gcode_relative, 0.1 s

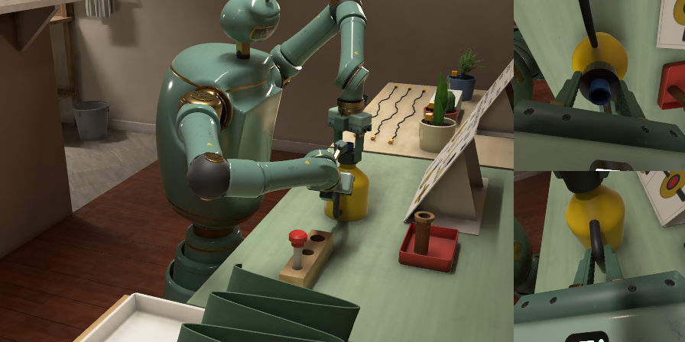R 415 -100 110, -2 82 -58, 100 2 0, 17. L 413 2 176, 0 2 -100, 92 -39 -1, 55. Base. Camera 800 -1543 743, -36 86 -36, 92 39 -1

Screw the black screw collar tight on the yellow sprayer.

T1 G91 G1 X0.0 Y0.0 Z0.0 A0.0 B0.0 C0.0 S0.3
T2 G91 G1 X0.0 Y-0.5 Z0.4 A0.0 B0.0 C-1.0 S43.1
